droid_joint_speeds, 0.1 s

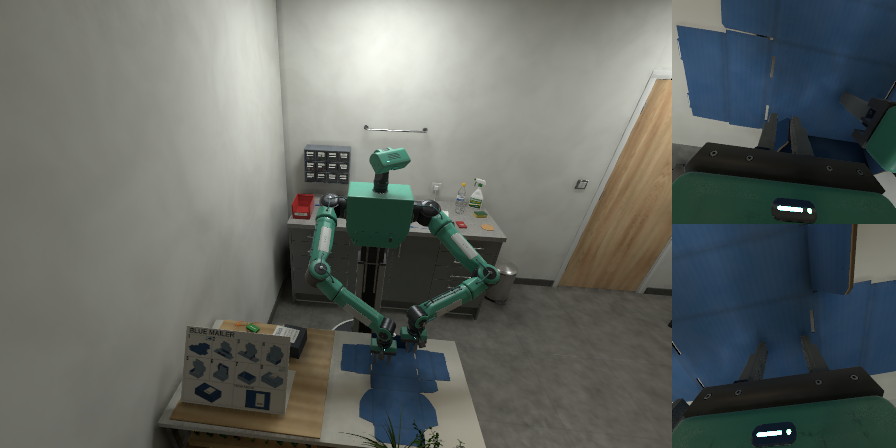R joints 69 4 -108 69 -103 65 -109, 569 51 895, -1 0 -100, 0 -100 0, 50. L joints 59 39 -89 99 63 -76 63, 529 180 940, 0 0 -100, 1 -100 0, 20. Torso joints 852. Base. Camera 1514 -88 2122, -87 -8 -49, -10 99 2

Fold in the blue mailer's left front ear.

[-0.01, 0.00, 0.00, -0.01, 0.00, -0.01, 0.00, 0.55, 0.16, 0.07, -0.05, -0.44, 0.25, 0.17, -0.49, 0.82, 0.004, 0.000, 0.000, 0.00]
